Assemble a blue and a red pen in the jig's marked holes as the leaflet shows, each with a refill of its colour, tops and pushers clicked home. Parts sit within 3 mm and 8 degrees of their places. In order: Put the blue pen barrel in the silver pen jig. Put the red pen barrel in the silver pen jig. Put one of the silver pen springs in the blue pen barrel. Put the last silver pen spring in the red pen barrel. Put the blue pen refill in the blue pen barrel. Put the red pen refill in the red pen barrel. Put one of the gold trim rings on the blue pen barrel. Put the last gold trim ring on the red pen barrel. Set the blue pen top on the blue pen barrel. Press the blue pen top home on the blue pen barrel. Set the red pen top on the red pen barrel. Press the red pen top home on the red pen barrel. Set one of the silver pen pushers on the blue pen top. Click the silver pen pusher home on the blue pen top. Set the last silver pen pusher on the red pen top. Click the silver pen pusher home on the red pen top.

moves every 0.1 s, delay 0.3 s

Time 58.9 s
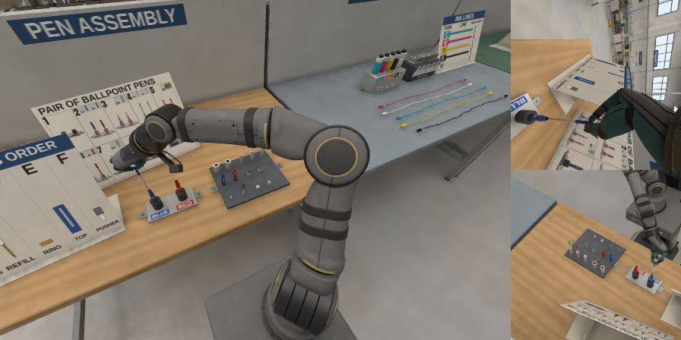C548 R423604345473584547410495457000t513531605i513547605m505537561e532560311

hold
hold
hold
hold
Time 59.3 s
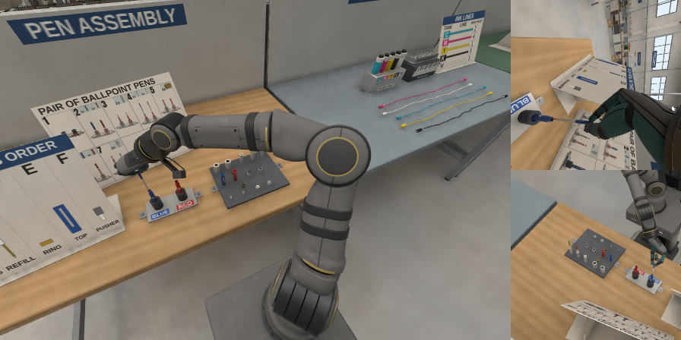C548 R423607345471583548410494457000t513531605i513547605m505537561e533560311

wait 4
R500500501
hold
hold
R501500501
hold
hold
hold
R500504501501500501500
R501507500
R501511501
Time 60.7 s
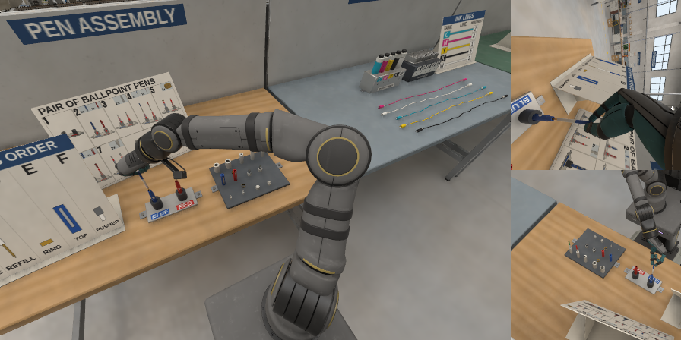C548 R423608345471583548410493457000t513531605i513547605m505537561e533560311

R500512501
R499516501
R499520501
R500526501
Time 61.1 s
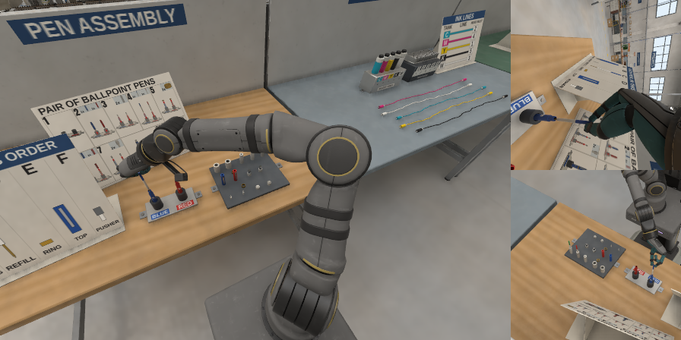C548 R424610345470582549410493457000t513531605i513547605m505537561e533560311

R500531501
R499530501
R499526501
R500516501
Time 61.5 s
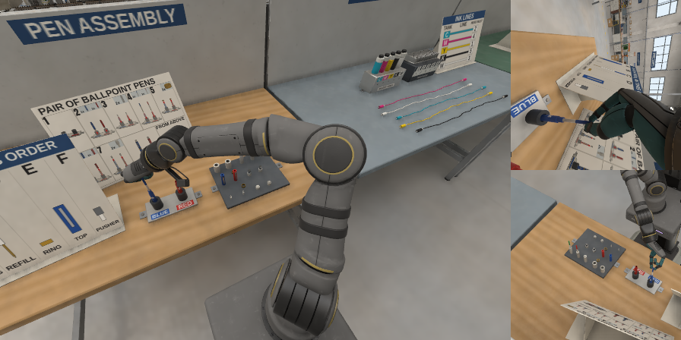C548 R423617345470582549410493457000t513531605i513547605m505537561e532561313

hold
hold
R500500500
hold
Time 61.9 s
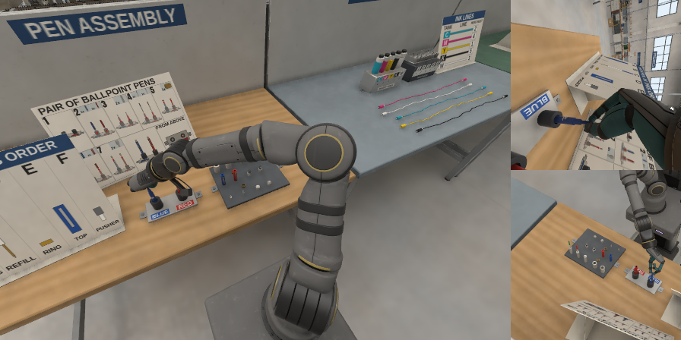C548 R423625345470582549410493457000t513531605i513547605m505537561e530562314

hold
Rt500501500
Rt501500500i500499500
Rt500499500i500501500
Rt500498500i500502500
Rt500497500i500503500
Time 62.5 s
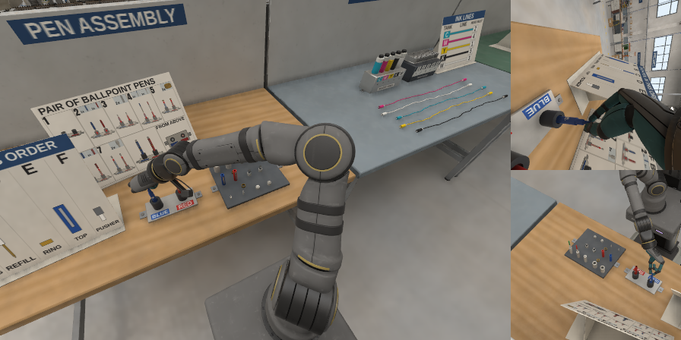C548 R423626345470582549410493457000t513531605i513547605m505537561e530562314

Rt500496500i500504500
Rt500495500i499505500m500500501
hold
hold
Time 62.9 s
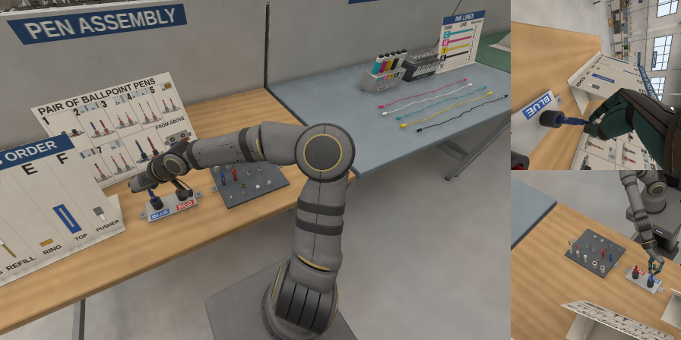C548 R423626345470582549410493457001t513529605i513549605m505537561e530562314

Ri500502500
Ri500501500
hold
R502496501
